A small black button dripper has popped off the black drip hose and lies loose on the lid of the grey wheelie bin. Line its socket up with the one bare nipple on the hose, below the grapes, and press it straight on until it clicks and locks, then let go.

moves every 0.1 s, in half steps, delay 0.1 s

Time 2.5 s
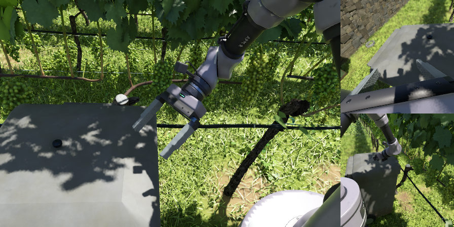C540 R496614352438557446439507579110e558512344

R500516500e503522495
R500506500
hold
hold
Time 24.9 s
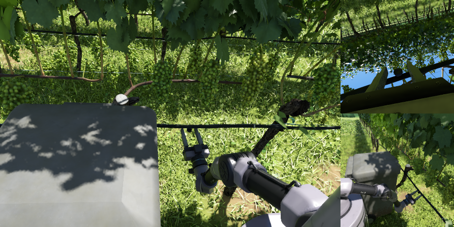C540 R539702461476477594403500475066e563647362

R499502498500500500500
R500502497
R505504481496500498500
R510504458492500499500
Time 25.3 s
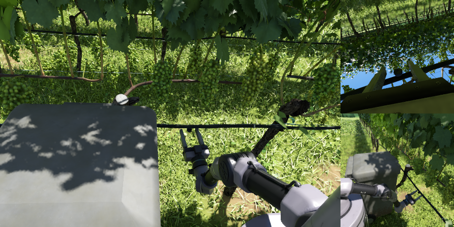C540 R539703460476478594403500475066e563647362

R516502436488500497500
R520504423485500497500
R521504417485500497500
R520504420486500496500
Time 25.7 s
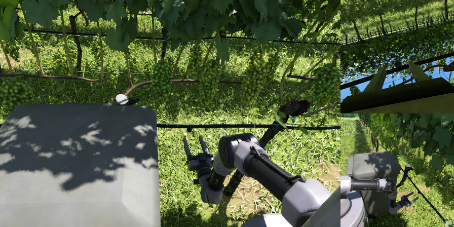C540 R543704445476489596403500476066e562634368

R515502439490500497500
R508502463494500499500
R503502482
R501500494500500500500
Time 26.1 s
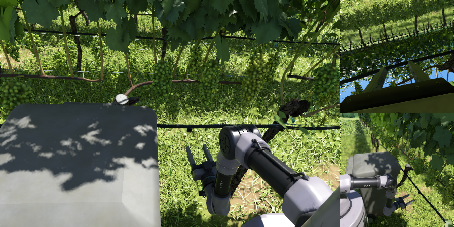C540 R545704434476497597403500476066e561627371

hold
hold
hold
hold
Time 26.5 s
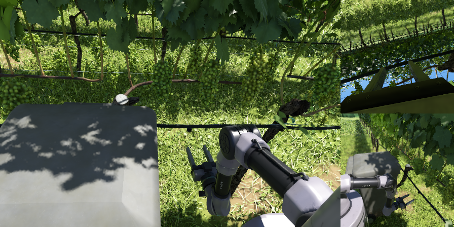C540 R545704433476497597403500476066e561627371

hold
hold
hold
hold
